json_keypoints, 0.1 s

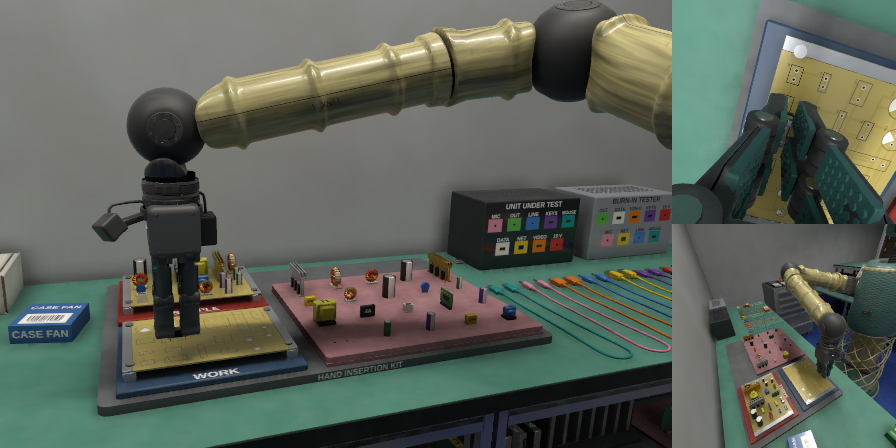R 763 51 87, 0 0 -100, 97 -24 0, 8. Camera 144 251 359, 80 -56 -23, -57 -82 3
{"arm": {"points": [762.8, 50.8, 207.3, 748.9, 54.1, 87.3, 776.1, 47.3, 87.2]}}

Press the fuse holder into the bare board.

{"arm": {"points": [763.0, 50.8, 201.0, 753.0, 53.2, 81.0, 772.4, 48.4, 81.0]}}
